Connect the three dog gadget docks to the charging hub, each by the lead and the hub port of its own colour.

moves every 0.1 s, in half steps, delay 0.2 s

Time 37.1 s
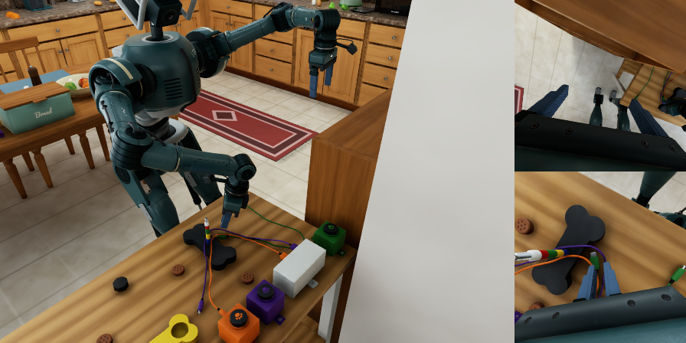C534 R476694465471596500502500600014e429609440 L555615541500600499448499415110e528572610

R496526504500504500500
R500518503
R500512500500502500509
R501506496
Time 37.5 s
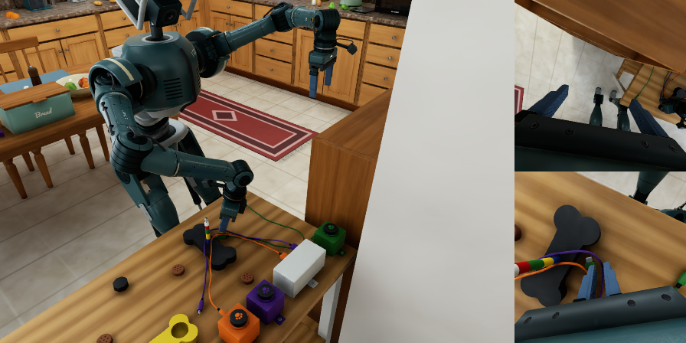C534 R475699466471596501505500600014e429612440 L555615541500600499448499415110e528572610

R500502492500500500500
R500500486
R498500482
R498500479
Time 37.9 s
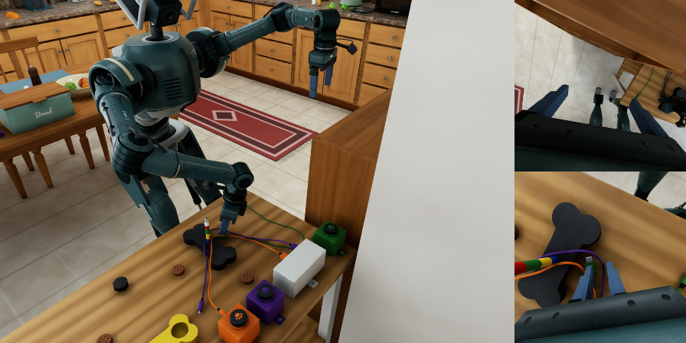C534 R475699464471596502505500600023e429612440 L555615541500600499448499415110e528572610

R498500482
R498500487
R500500492
hold
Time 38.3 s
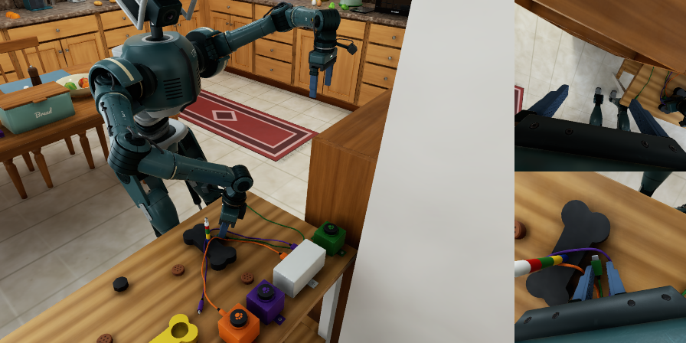C534 R475699461471596502505500600023e427612439 L555615541500600499448499415110e528572610

hold
hold
hold
R500500497500506500503
R498502493500512500500
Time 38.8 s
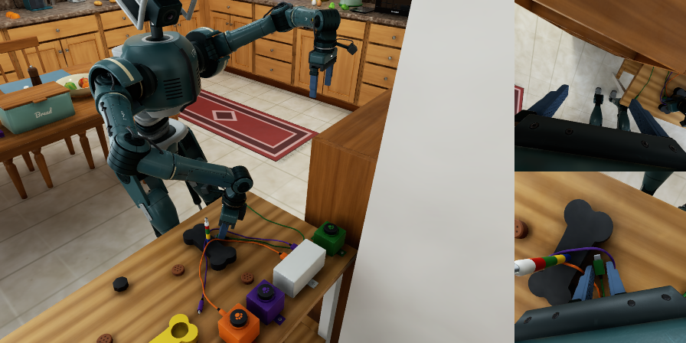C534 R475699461471596502506500600023e427612439 L555615541500600499448499415110e528572610

R498506493
R500510497
R500514500
R500516500
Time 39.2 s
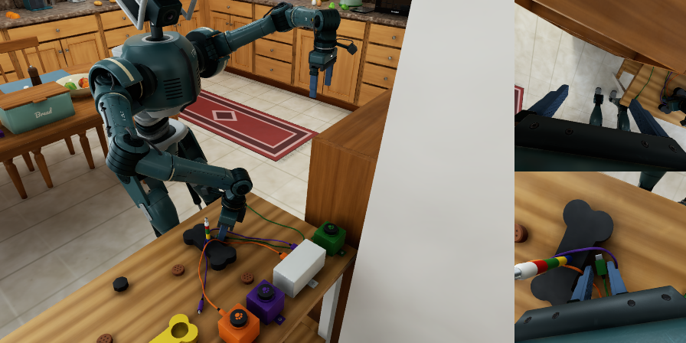C534 R475701460471596503511500599026e427613439 L555615541500600499448499415110e528572610

R500512500
R500508500
R500504500500500500474
hold
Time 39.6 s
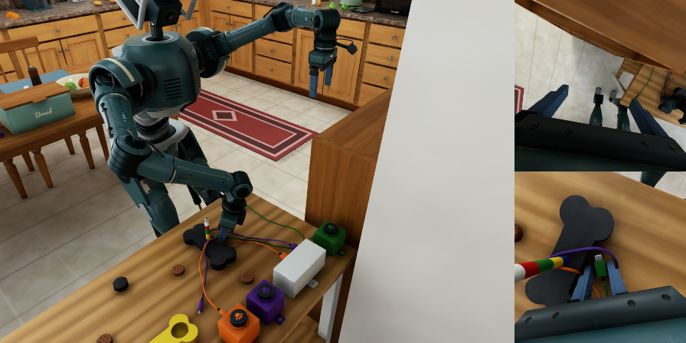C534 R475702460471596503511500599026e427614440 L555615541500600499448499415110e528572610

hold
hold
hold
hold
